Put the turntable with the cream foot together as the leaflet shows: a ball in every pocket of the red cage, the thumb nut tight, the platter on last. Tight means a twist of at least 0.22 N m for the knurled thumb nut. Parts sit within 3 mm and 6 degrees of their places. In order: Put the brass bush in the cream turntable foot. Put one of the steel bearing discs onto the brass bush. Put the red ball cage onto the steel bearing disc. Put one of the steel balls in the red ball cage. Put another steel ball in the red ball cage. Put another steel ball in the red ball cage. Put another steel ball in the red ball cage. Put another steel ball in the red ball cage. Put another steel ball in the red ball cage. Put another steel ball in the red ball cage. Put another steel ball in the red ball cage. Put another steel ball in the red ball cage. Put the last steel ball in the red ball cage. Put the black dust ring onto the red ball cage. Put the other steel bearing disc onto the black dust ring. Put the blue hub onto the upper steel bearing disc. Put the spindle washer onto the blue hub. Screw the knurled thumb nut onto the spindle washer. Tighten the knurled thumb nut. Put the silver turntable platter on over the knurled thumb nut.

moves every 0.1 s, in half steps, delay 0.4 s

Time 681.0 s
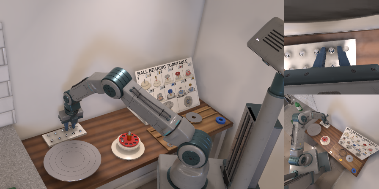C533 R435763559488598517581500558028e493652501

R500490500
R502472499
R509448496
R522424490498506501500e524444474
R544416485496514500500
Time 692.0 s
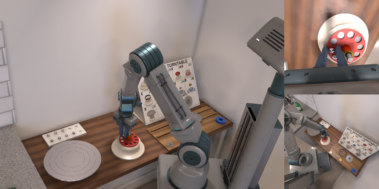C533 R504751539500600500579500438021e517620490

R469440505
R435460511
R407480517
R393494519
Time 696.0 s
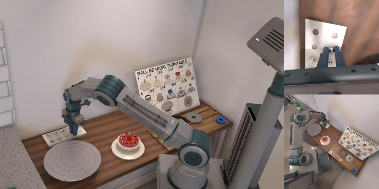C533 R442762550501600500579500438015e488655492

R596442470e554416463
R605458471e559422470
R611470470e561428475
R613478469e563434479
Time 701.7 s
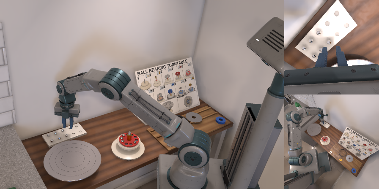C533 R435753544501600500600499497021e490651492

hold
R500510500500500500507
R499526498
R499536498
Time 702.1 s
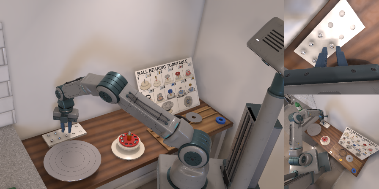C533 R434756544500600500600500497021e490653492

R499532498
R500520500
R500510500
hold
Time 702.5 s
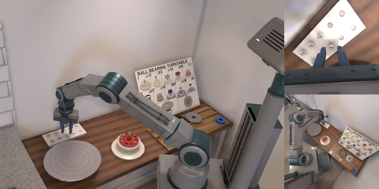C533 R434759544500600500600500497028e489654493

hold
hold
R500498500500500500485
hold
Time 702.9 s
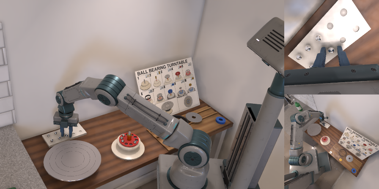C533 R434764544500600500600500497028e488657493

hold
hold
R500490500
R502472499
R510444498
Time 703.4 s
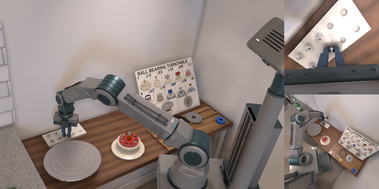C533 R434763544500600500600500497015e488657493

R529422496
R552414494
R576424493e546416471
R594440489e551418473
R604456487
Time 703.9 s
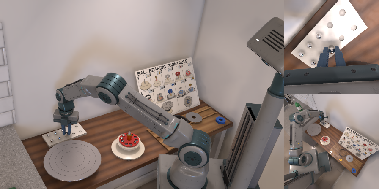C533 R435758544500600500600500497015e490653492

R608468487
R610476486
R612482485
R614486485
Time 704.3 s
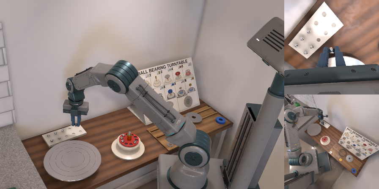C533 R449743543499600500600501497015e499636487

R614490486
R614494486
R614496486
R613498487
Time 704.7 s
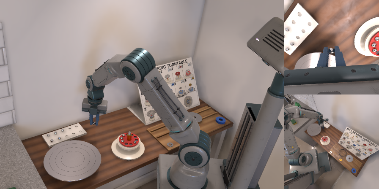C533 R471737540499600500600501497015e512622485

R613500487
R611502488
R592506490
R562514492
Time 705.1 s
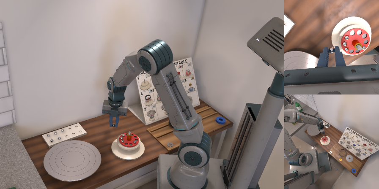C533 R494735537499600500600501497015e525613484

R533516496
R513510499
hold
hold
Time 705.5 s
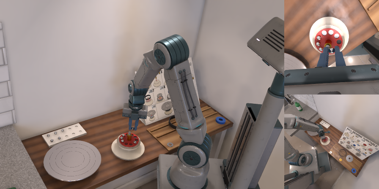C533 R516736534499600500600501497015e537607484

R499518498
R499538498
R499554498
R500554500
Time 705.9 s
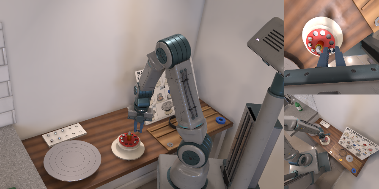C533 R521738534500600500600500497015e538607485

R500542500
R500524500
R500510500
hold
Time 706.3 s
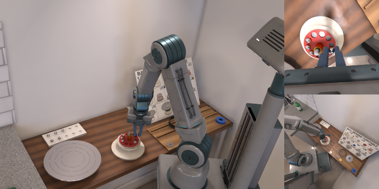C533 R520744533500600500600500497015e534610489

hold
hold
R499500498500500500506
hold
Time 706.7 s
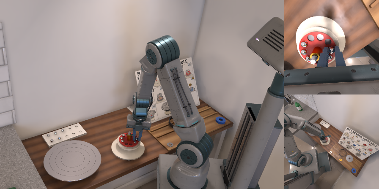C533 R520750533500600500600500497015e531613494

R500500500
hold
R500486500
R500464500
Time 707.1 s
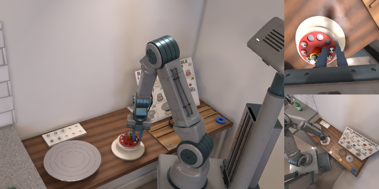C533 R520751533500600500600500497021e531613494

R496442500
R487432501
R462442508502498499500
R426462515502494499500
R398482521503488501500
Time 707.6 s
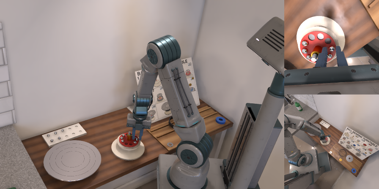C533 R520747533500600500600500497021e532611492

R386494524505482502500
R383498523507476501500
R383500523510474502500
R382500524511472504500
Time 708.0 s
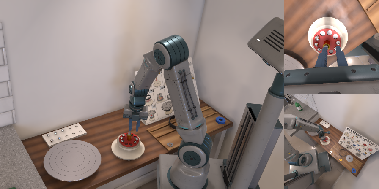C533 R513736535500600501600500499021e535608484

R384500525509472505500
R384502525508470503500
R384506525510472502500
R383510523511472504500
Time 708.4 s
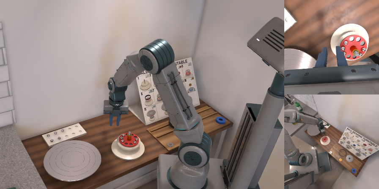C533 R489735540499600505599501514021e523614484

R385514523511472504500
R388522524509472505500
R388532524508474503500
R399546523508478503500
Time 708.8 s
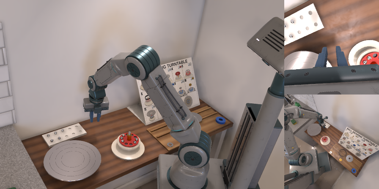C533 R465736545495599511594501534021e512622486

R412566519505484502500
R438574514503490503500
R468568508
R490544502
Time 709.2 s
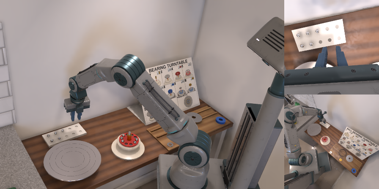C533 R442740549491598515586500551021e501634490

R501518502
R501504502
hold
hold
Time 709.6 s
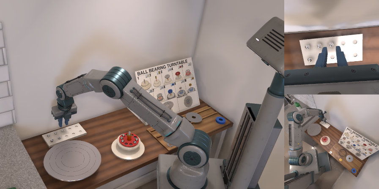C533 R428754552489598516581500558021e492649494

R498518501500500500507
R495532504
R495536504
R495526504
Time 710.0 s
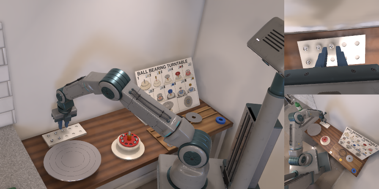C533 R428757552488598517581500558021e492650495

R498514501
hold
hold
hold
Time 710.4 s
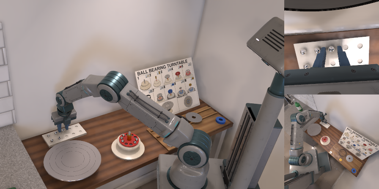C533 R428762553488598517581500558028e490654496

R500500500500500500485
hold
hold
hold
R500488500
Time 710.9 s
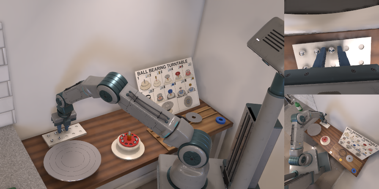C533 R427763553488598517581500558028e490655496

R500468500
R513442499
R532418494
R559412491497500497500
R582422488496500495500
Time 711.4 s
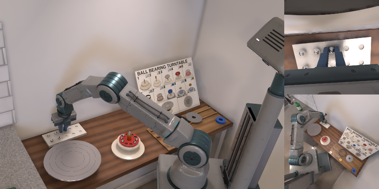C533 R427763553488598517581500558015e490655496

R599444487493502494500e555422482
R609458484493502494500
R616470481493502494500
R619478482491502495500
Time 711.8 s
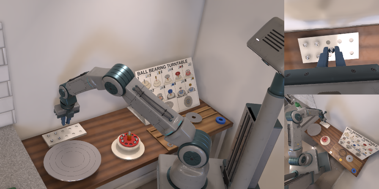C533 R433748552488598516581500558015e496643493

R619484482490502493500
R620488484492502492500
R621492481492500492500
R621496481490500493500
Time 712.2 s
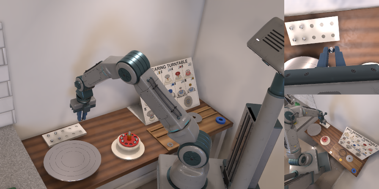C533 R455738549491599512582500558015e508627490

R621498481490502493500
R619500482493502494500
R619500482495502494500
R617502483496500495500
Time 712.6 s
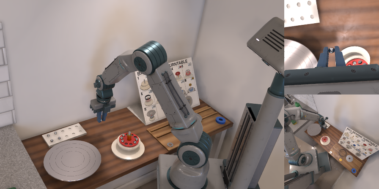C533 R479735545495600507582500557015e522617490

R598506485497500497500
R568514490
R537516495
R514510498499500498500
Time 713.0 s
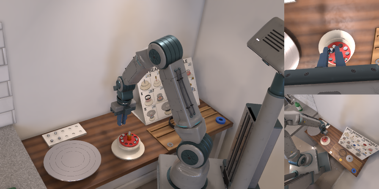C533 R503735541499600502583500556015e534610490

hold
hold
hold
R498520501
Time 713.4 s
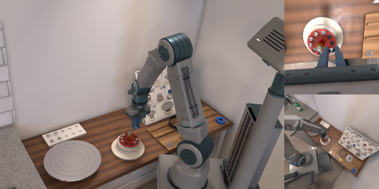C533 R519738539500600500583500556015e540608490

R498540501
R498554501
R500554500
R500542500
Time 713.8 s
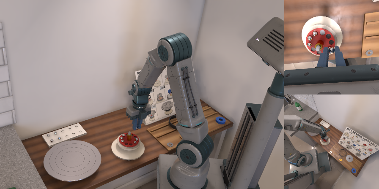C533 R519738539500600500583500556015e540608490

R500526500
R500512500
hold
hold
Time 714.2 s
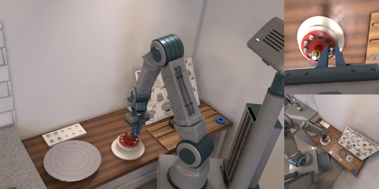C533 R519748539500600500583500556015e534612497

hold
R500498500500500500506
hold
hold
hold
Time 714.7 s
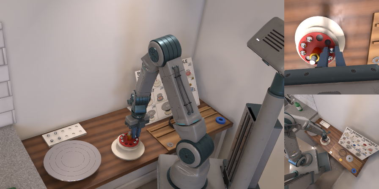C533 R519751539500600500583500556015e533614500

R500488500
R500466500
R497446499
R491436500
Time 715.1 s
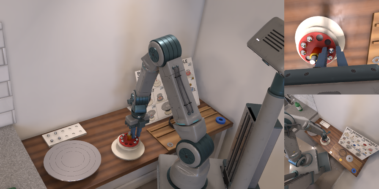C533 R519751539500600500583500556021e533614500

R468442501
R434458505501500502500
R407478506503500501500
R394492508503500501500
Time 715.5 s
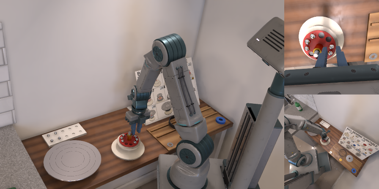C533 R518743539500600500583500556021e536611495

R388498508505498502500
R388500508507498506500
R388500508507498506500
R388500508507500506500
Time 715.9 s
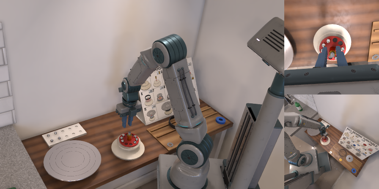C533 R504735540499600501583500556021e535609489

R388500508507498506500
R388502508507498506500
R389504510507498506500
R389506510507500506500
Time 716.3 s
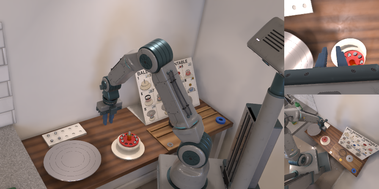C533 R481735542497600505582499557021e524615489

R390510508508498508500
R390516508508498508500
R392524509507498506500
R395534510506500504500
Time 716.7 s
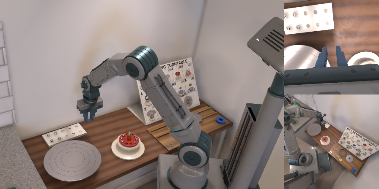C533 R458736544494599510582499558021e513622488

R405548507506500504500
R419566505
R443570505502498504500
R472562506
